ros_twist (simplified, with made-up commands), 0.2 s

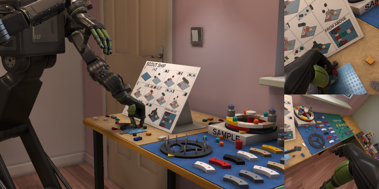R 492 -166 347, 0 0 -100, 100 0 0, 96, tips 15 -12 123, 21 106 124, 4 106 125, -13 107 122, -28 104 102. L 533 71 19, 10 -3 -99, -46 -89 -2, 3, tips 15 -34 124, 16 -59 125, 7 -45 63, -10 -43 56, -22 -42 51. Base. Camera 1265 -1253 416, -47 87 -17, 88 47 -1

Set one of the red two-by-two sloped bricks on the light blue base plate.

right_twist: {linear: {x: 0.000, y: 0.000, z: 0.000}, angular: {x: 0.00, y: 0.00, z: 0.00}}
right_gripper: {position: 0.096}
right_thumb: {thumb_x: 0.000, thumb_y: 0.000, thumb_z: 0.000}
right_index: {index_x: 0.000, index_y: 0.000, index_z: 0.000}
right_middle: {middle_x: 0.000, middle_y: 0.000, middle_z: 0.000}
right_ring: {ring_x: 0.000, ring_y: 0.000, ring_z: 0.000}
right_little: {little_x: 0.000, little_y: 0.000, little_z: 0.000}
left_twist: {linear: {x: -0.001, y: 0.002, z: 0.000}, angular: {x: 0.00, y: 0.00, z: 0.00}}
left_gripper: {position: 0.000}
left_thumb: {thumb_x: 0.001, thumb_y: 0.018, thumb_z: 0.003}
left_index: {index_x: -0.003, index_y: -0.014, index_z: 0.005}
left_middle: {middle_x: 0.000, middle_y: 0.000, middle_z: 0.000}
left_ring: {ring_x: 0.000, ring_y: 0.000, ring_z: 0.000}
left_little: {little_x: 0.000, little_y: 0.000, little_z: 0.000}
cmd_vel: {linear: {x: 0.000, y: 0.000}, angular: {z: 0.00}}
